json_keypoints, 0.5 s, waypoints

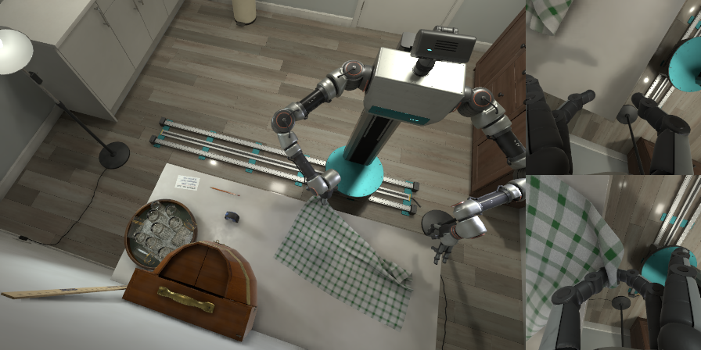R 509 -224 818, 4 0 -100, -94 -34 -4, 0, tips 0 -13 143, 23 85 143, 0 4 141, -23 86 142. L 590 305 890, 8 -17 -98, -92 -40 -1, 50, tips 0 35 145, 23 -99 132, 0 -33 147, -23 -98 133. Base. Camera 1069 -324 2272, -37 -15 -92, -31 95 -3
{"right": {"points": [504.1, -224.7, 937.8, 518.1, -221.0, 818.2, 499.3, -227.7, 817.5], "thumb": [0.0, -13.0, 143.0], "index": [23.0, 84.5, 142.8], "middle": [0.0, 4.3, 140.9], "ring": [-23.0, 86.2, 141.8]}, "left": {"points": [580.4, 325.3, 1007.6, 557.5, 291.2, 889.5, 622.1, 319.0, 889.9], "thumb": [0.0, 34.9, 145.0], "index": [23.0, -99.4, 132.0], "middle": [0.0, -33.1, 147.0], "ring": [-23.0, -97.8, 133.4]}, "base": [0.0, 0.0, 0.000]}

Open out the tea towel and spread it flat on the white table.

{"right": {"points": [504.0, -224.6, 937.9, 518.0, -220.8, 818.3, 499.2, -227.6, 817.6], "thumb": [0.0, 8.9, 131.1], "index": [23.0, 89.4, 139.4], "middle": [0.0, -20.7, 125.8], "ring": [-23.0, 89.4, 140.0]}, "left": {"points": [640.1, 320.6, 1015.5, 655.6, 274.4, 900.4, 692.9, 333.6, 903.0], "thumb": [0.0, 35.1, 145.0], "index": [23.0, -103.3, 128.2], "middle": [0.0, -33.6, 146.3], "ring": [-23.0, -102.7, 128.6]}, "base": [0.0, 0.2, 0.000]}
